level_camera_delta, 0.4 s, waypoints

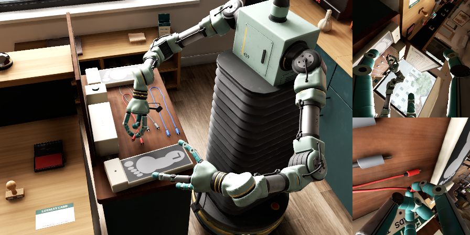R -139 1087 1055, -12 81 -57, -18 -58 -79, 17, tips 0 28 100, 12 3 143, -10 1 142. L 16 891 724, -80 28 52, -59 -42 -69, 142, tips 0 82 147, 71 -41 147, -71 -41 147. Base. Camera 1122, 2 68 73, 100 -3 0

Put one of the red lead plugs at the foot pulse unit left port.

R531481499502557498485t500500500i485497491m515499492 L500500500 B500500500
